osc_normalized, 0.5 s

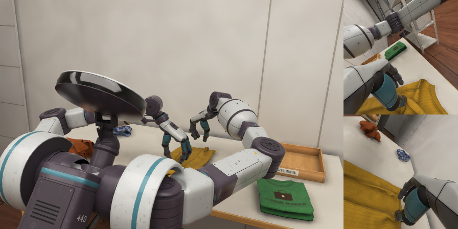R 947 -41 899, 15 -5 -99, 33 94 0, 34, tips 21 31 153, 30 85 155, 6 85 154. L 649 -26 903, 1 0 -100, -11 99 0, 34, tips 21 -31 153, 30 -85 155, 6 -86 154. Base. Camera -501 -500 1487, 88 38 -30, 40 -91 3

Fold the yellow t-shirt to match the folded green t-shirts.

[-0.390, -0.286, 0.088, 0.032, 0.085, -0.231, 0.43, 0.000, 0.000, 0.000, 0.000, 0.000, 0.000, 0.000, 0.000, 0.000, -0.106, 0.380, 0.014, -0.004, 0.009, 0.363, 0.43, 0.000, 0.000, 0.000, 0.000, 0.000, 0.000, 0.000, 0.000, 0.000, 0.000, 0.000, 0.000]
